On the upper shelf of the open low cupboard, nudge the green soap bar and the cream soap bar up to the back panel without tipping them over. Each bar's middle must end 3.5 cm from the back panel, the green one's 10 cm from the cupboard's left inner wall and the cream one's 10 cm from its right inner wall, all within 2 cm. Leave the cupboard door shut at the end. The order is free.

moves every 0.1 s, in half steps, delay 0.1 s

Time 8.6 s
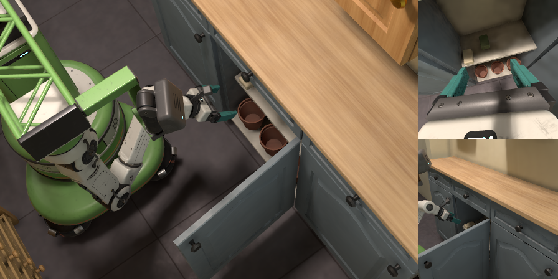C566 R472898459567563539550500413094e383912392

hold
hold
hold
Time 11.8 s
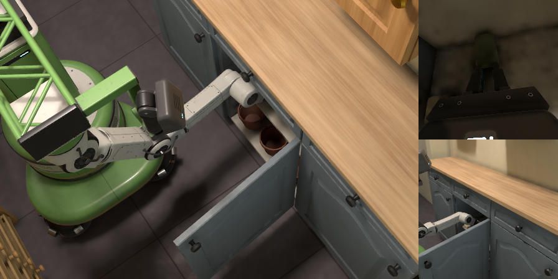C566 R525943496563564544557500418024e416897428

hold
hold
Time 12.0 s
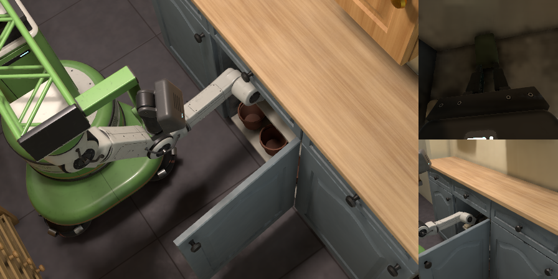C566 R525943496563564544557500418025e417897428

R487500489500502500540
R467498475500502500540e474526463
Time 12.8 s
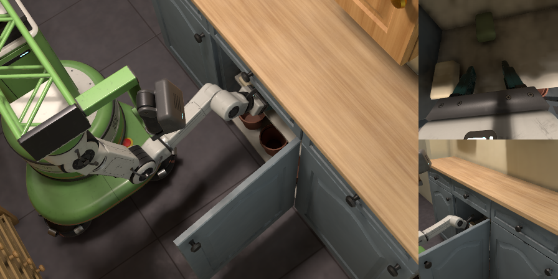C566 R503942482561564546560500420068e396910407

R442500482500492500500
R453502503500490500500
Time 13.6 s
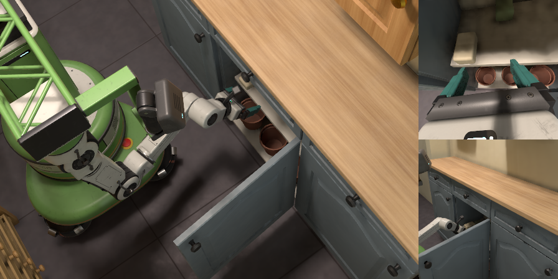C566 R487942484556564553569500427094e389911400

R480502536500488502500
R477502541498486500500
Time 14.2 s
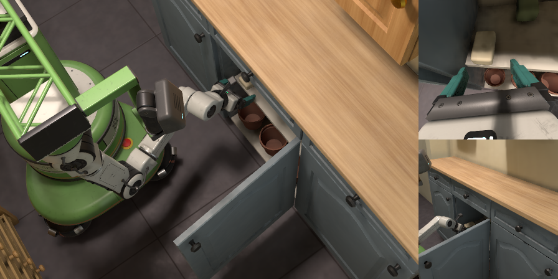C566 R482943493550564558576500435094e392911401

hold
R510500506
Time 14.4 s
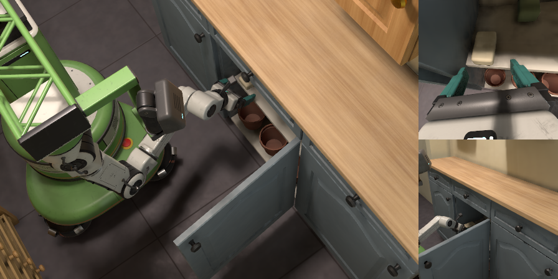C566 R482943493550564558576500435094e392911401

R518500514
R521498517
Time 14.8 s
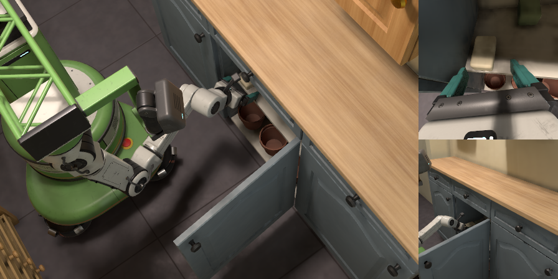C566 R487943496550564558576500435094e397910403

R521500517
R519498518
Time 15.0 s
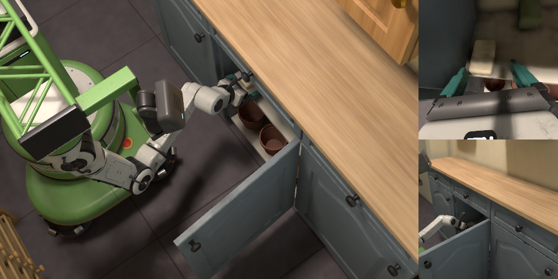C566 R489943498550564558576500435094e400909404

R518500516
R520500505500498500500
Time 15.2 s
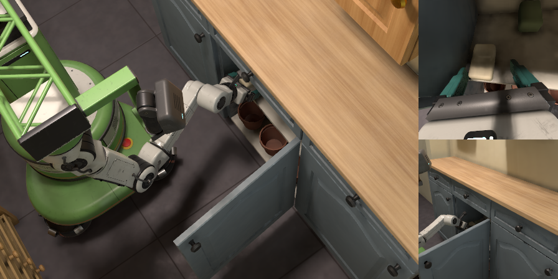C566 R491943500550564558576500435094e403908405

R519500495
R519500487
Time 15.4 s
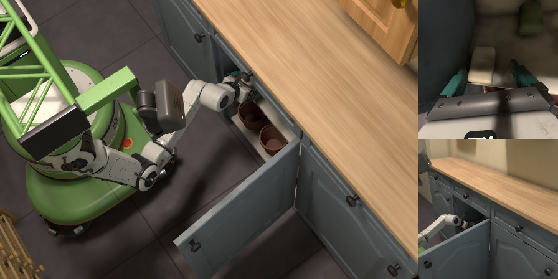C566 R493943500549564558576500435094e405908406

R515500486
R503498487500504500500
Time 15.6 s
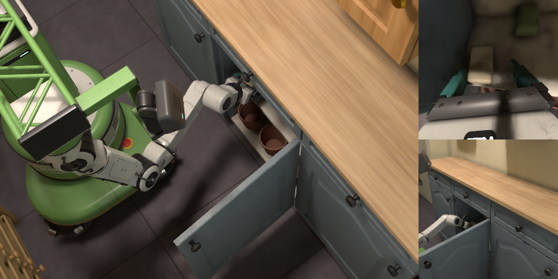C566 R495943498549564558576500435094e405908405

R489498488500510500500
R481500490500510500500
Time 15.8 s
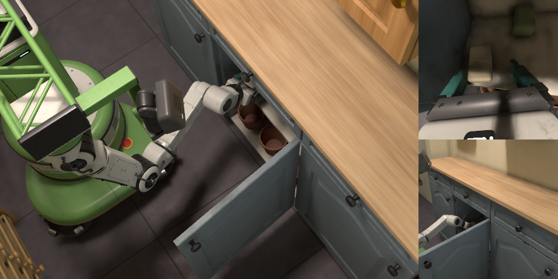C566 R494943497551564557574500433094e403908405

R483498492500510500500
R488498495
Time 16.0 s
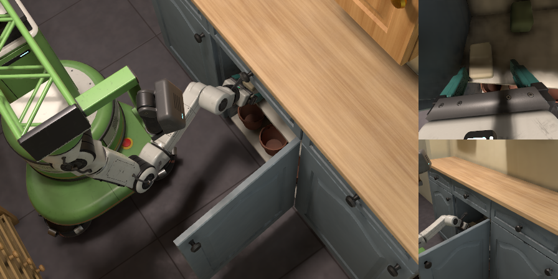C566 R492943496553564555572500430094e401909404

hold
hold
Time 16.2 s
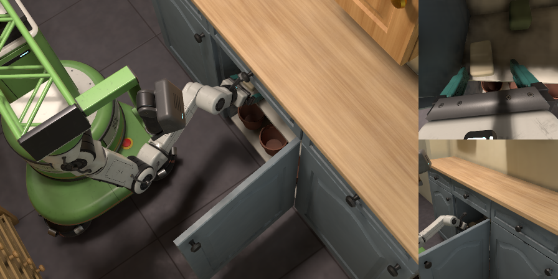C566 R491943496554565554571500430094e400909404

hold
R517500518
R534500535500502500500
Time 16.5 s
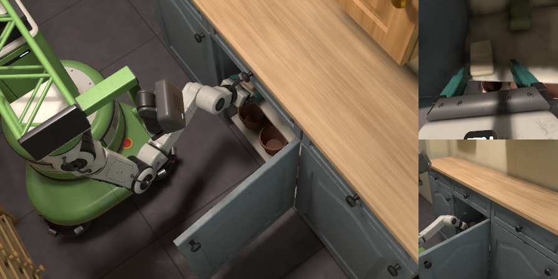C566 R492943496554565554571500430094e402909405

R538500538
R532500529502502500500
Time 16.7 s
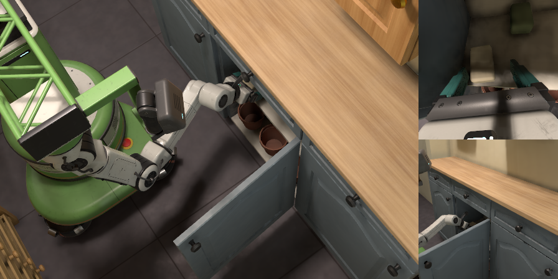C566 R496943500554565554571500429094e408907408

R531500507502506500500
R530500480500512500500
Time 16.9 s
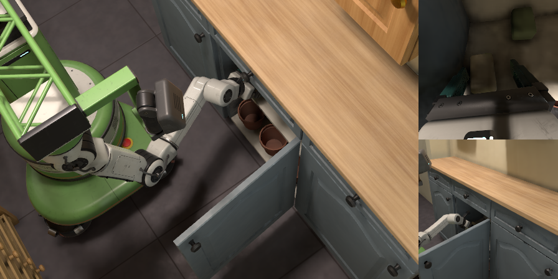C566 R499943503555564554570500429094e411905409

R530498462500522500500
R532498449500530500500
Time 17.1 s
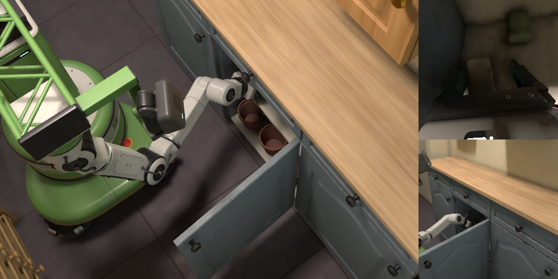C566 R502943500558564551566500425094e411905409

R536500439500528500500
R541500432500520500500
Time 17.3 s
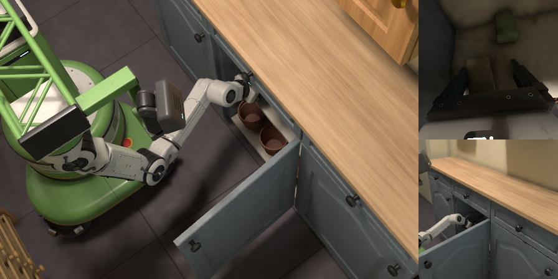C566 R506943494563564544557501418094e410906408

R543500432
R544500435
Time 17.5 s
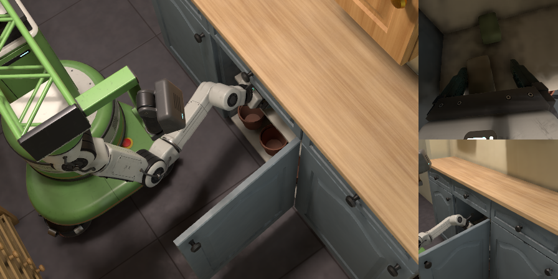C566 R510943487565564540552501415094e410906406

R546500437
R546500437
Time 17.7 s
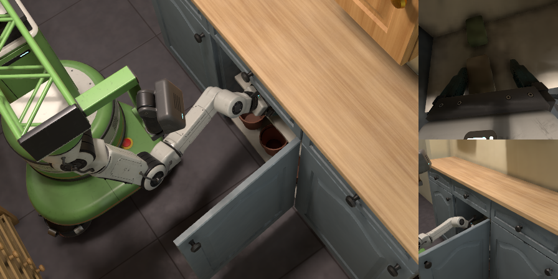C566 R515943480565564540552501415094e411906404

R544500437e508498490
R544500437
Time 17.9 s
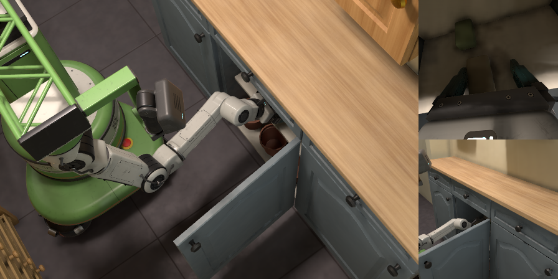C566 R520943473565564540552501415094e412906403

R544500435
R546498435
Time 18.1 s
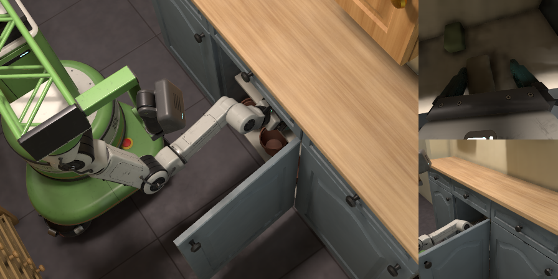C566 R525943467565564540552501415094e413906402

R543498440
R540498445e527492468
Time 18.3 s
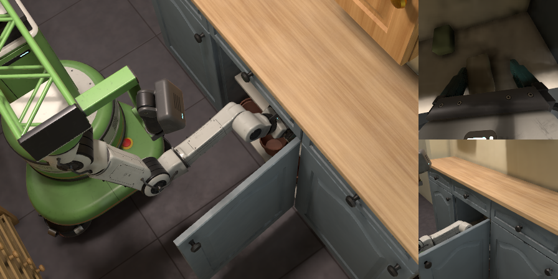C566 R529943460565564540552501415094e415905400

R532500455e526492463
R522502464e521492468
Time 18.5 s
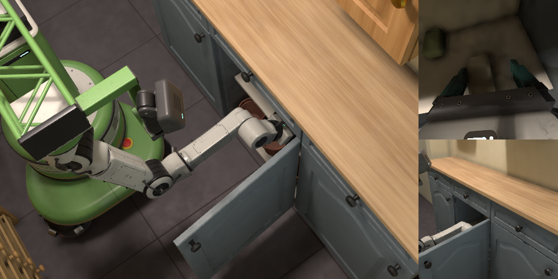C566 R533943454565564540552501415094e418904396

R518500473e516492475
R515500478e513494478
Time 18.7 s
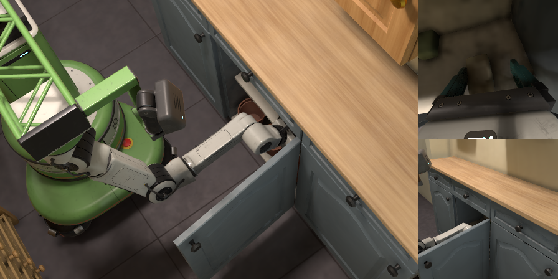C566 R535943451565564540552501415094e420903393

R500496490e502500485
R481496499e487506489
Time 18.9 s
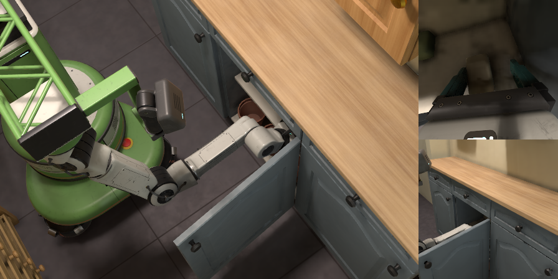C566 R537943449565564540552501414094e421903391

R465496490500496500500e471512476
R454498474500494500500e465514453
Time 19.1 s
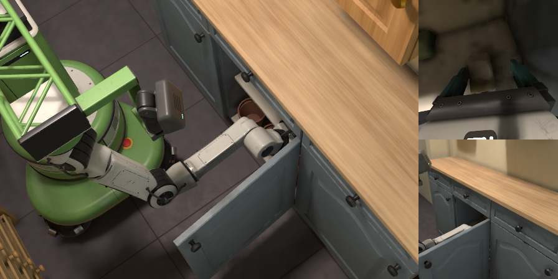C566 R534943449565564540552501415094e418904389

R449498468500492500500e462512439
R445500469500492500460e462508437
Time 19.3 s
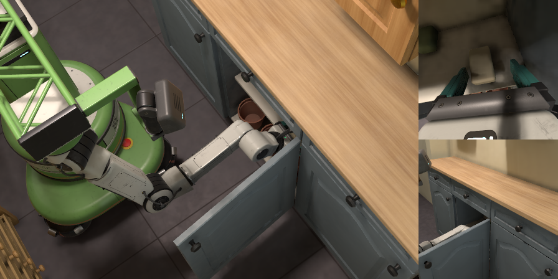C566 R529943445564564542554501416094e413906383

R449502476500496500460e458508457
R453506487500500500460e457510486
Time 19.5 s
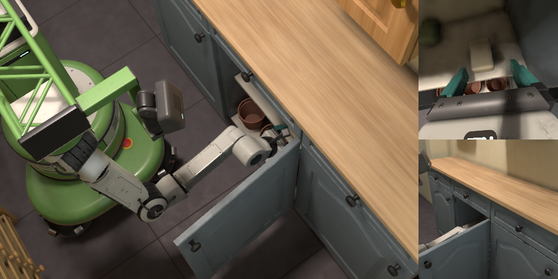C566 R523942442564564543556500417094e409907378

R468506498e468510502
hold
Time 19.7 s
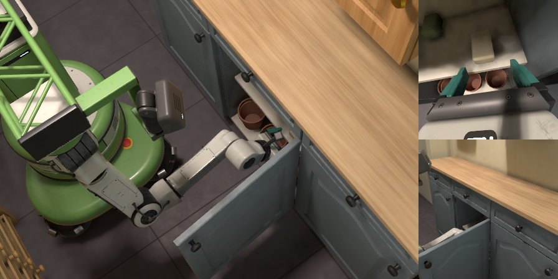C566 R518943441564564543556500417089e405908378

R498500500500500500460
R500498500500500500460
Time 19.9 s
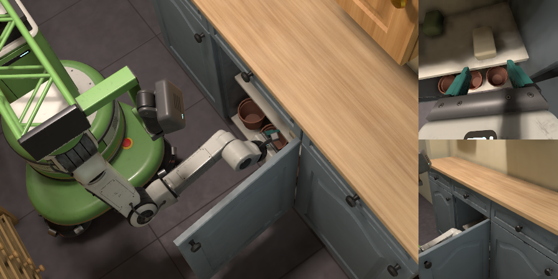C566 R518943441564564543556500417071e405908378

R500498500500500500460
R500500500500500500466
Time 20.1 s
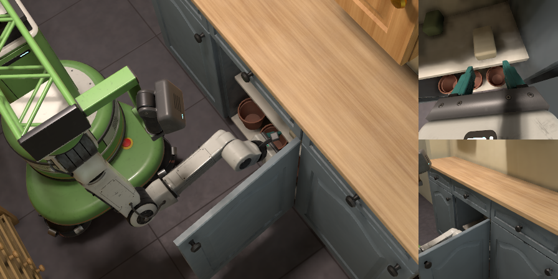C566 R518943441564564543556500417053e405908378

hold
hold
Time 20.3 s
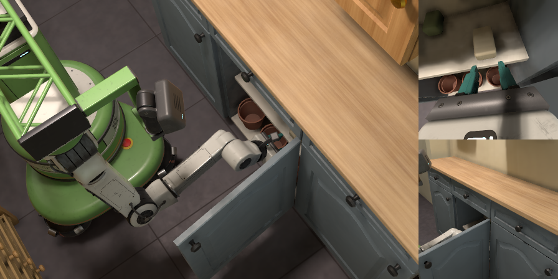C566 R518943441564564543556500417035e405908378

hold
R502498501
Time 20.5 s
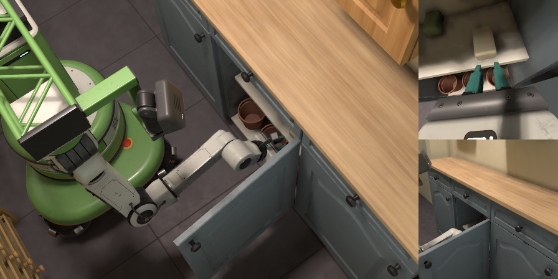C566 R518943441564564543556500417024e405908378

R513498509499500502500e527488485
R525498516e551478473
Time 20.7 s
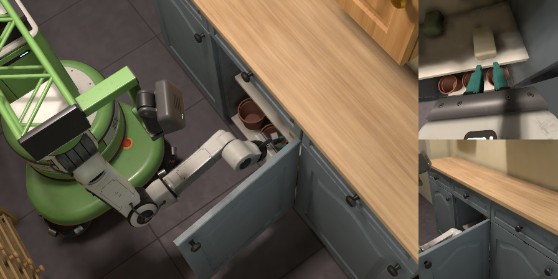C566 R518943442564564543556500417024e407907377

R532498521500498500500e563472470
R534498522500496500500e566470475
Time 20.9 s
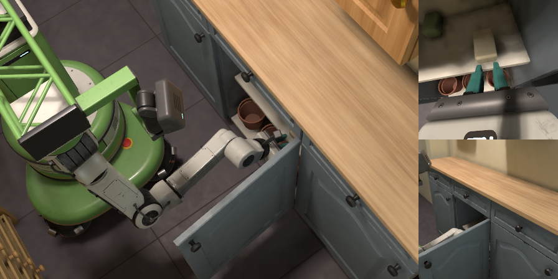C566 R521943444563565543556500417024e413904374

R539500525e568466485
R543498530e571464497
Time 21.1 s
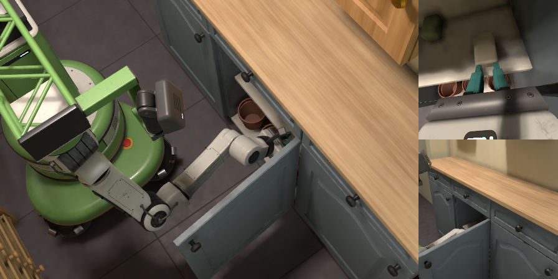C566 R525943446562565544557500418024e421901372

R545500532
R545498532
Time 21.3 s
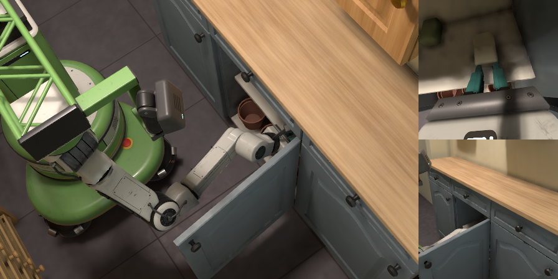C566 R530943449562565544557500418024e428897373

R543498532
R543498530
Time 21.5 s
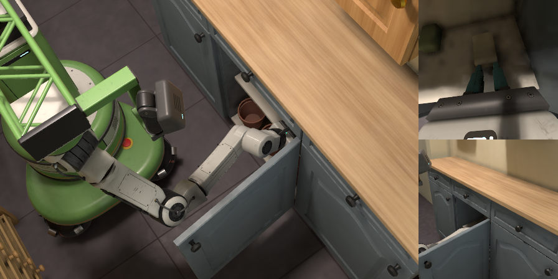C566 R535943453562565544557500418024e433894376

R545500530
R543500530
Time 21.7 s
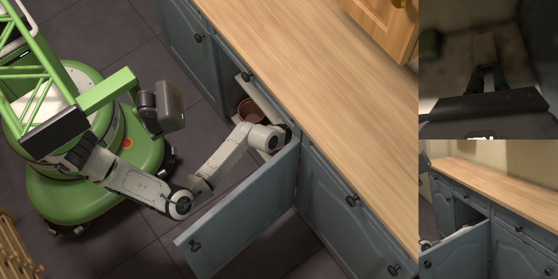C566 R539943456562565544557500418024e438891380

R538500528
R531498523
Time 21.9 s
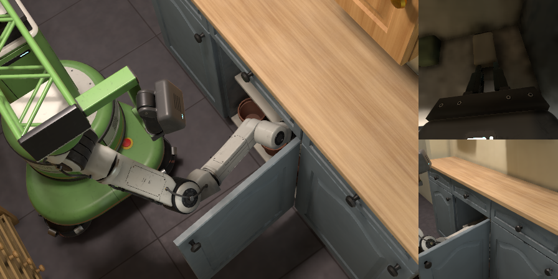C566 R544943459562565544557500418024e442888384

R525498518
R518500514
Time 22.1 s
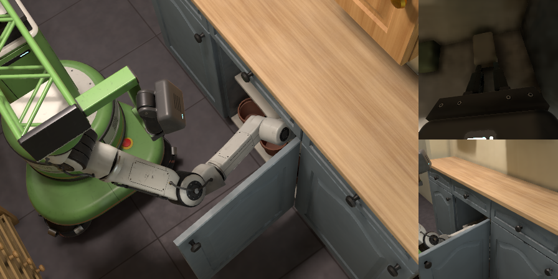C566 R547943462562565544557500418024e445886387

R510500508
hold
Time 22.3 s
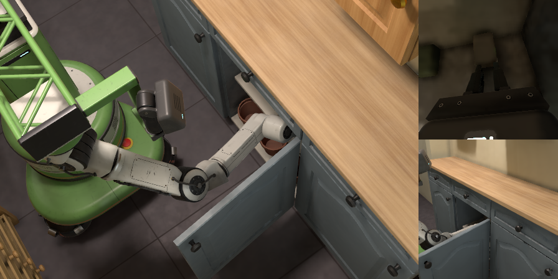C566 R549944463562565544557500418024e446885388

hold
hold
R491492496501500498500
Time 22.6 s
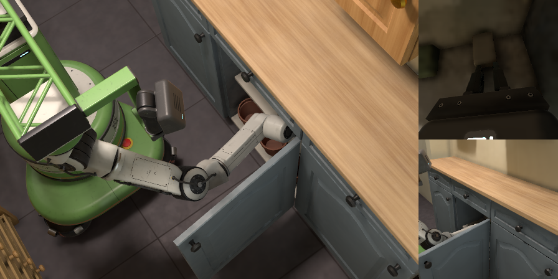C566 R549943463562565544557500418024e446885388

R480486493
R477474498500502498500
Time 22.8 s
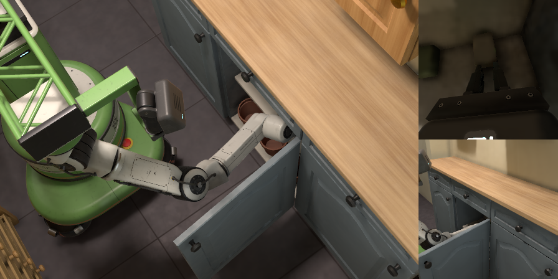C566 R547942462563564544557500418024e444887386

R481458513500500498540
R475462531500498500540
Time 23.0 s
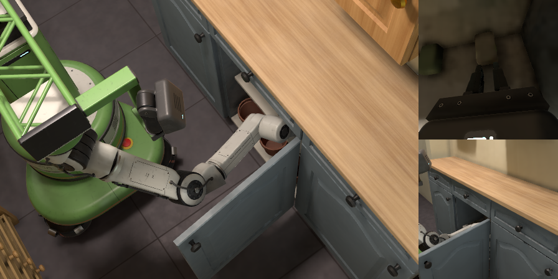C566 R545939463563564544557500418024e443888384

R465474548500498500540
R449488568500496500540
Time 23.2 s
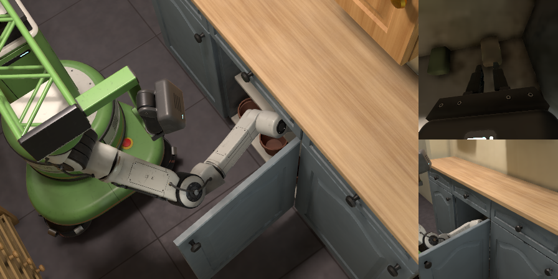C566 R542935466563564544558500418025e442888385

R440496581500494500540e483518537
R437500586500494500538
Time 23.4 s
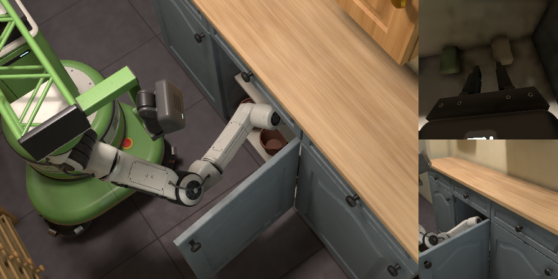C566 R536934474562564545559500419044e441890388

R439502584500496500500
R450510572500496500500
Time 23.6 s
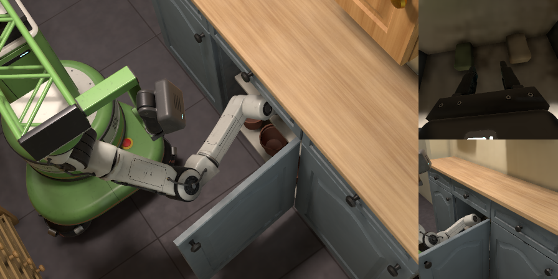C566 R530935483561564546561500420062e439891393

R463524559
R478536543
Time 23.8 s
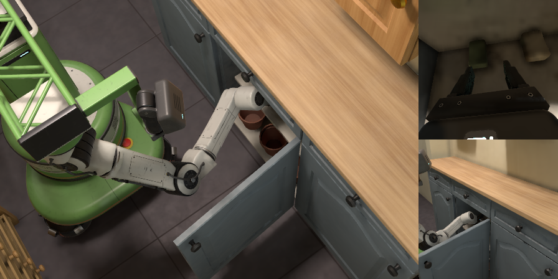C566 R525936491561564547562500421075e438892397

R489542530
R496528516
